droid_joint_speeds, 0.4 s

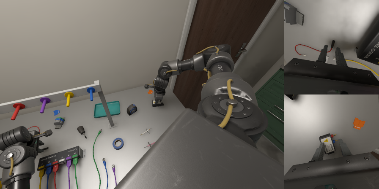R joints 76 74 -103 103 -57 -20 -110, 430 -535 899, 19 -10 -98, 69 -69 21, 46. L joints 34 -3 -17 75 8 -93 73, 654 161 891, 28 3 -96, -87 43 -24, 27. Torso joints 836. Base. Head -46 46. Camera 105 -56 1533, 49 -50 -71, -72 -70 0

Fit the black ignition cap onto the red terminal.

[0.01, 0.15, 0.02, -0.15, -0.15, 0.36, -0.31, 0.58, 0.29, -0.06, -0.07, -0.60, -0.01, -0.12, 0.03, 0.76, 0.000, 0.000, 0.000, 0.000, 0.00, 0.00]
